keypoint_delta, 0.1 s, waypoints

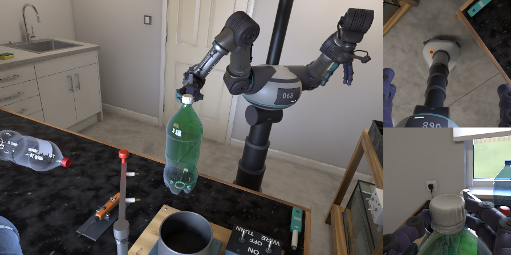R 12 264 693, -10 1 -99, -99 0 10, 24, tips 0 -17 95, 8 19 96, -8 17 96. L 450 199 760, 0 100 0, -93 0 -37, 83, tips 0 50 96, 8 -49 97, -8 -49 97. Camera 615, 4 45 89, 100 -8 0

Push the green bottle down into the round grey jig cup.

R529444444413499513446499527t500516493i500487496m500486495 L500500500
